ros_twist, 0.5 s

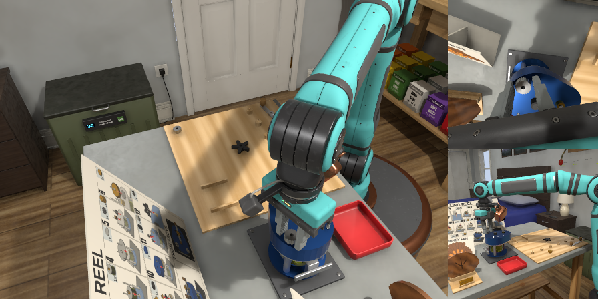R 543 409 994, 0 0 -100, 36 -93 0, 32. Camera 750 708 1510, -22 -71 -66, -94 33 -4

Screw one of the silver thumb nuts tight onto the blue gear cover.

twist: {linear: {x: -0.002, y: -0.001, z: 0.000}, angular: {x: 0.00, y: 0.00, z: 0.02}}
gripper: {position: 0.015}
